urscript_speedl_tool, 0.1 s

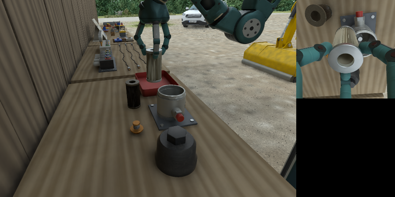R 16 131 589, -1 100 0, 91 1 -41, 49, tips 0 -34 152, 28 16 152, -27 16 152. Base. Camera 364, -1 47 88, 100 3 0

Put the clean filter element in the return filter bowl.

speedl(in_tool([-0.033, 0.193, 0.022, 0.01, -0.03, -0.16]), a=5)
rq_move(197)
set_thumb([0.000, 0.000, 0.000])
set_index([0.000, 0.000, 0.000])
set_middle([-0.010, 0.000, 0.009])
set_base([0.000, 0.000, 0.00])
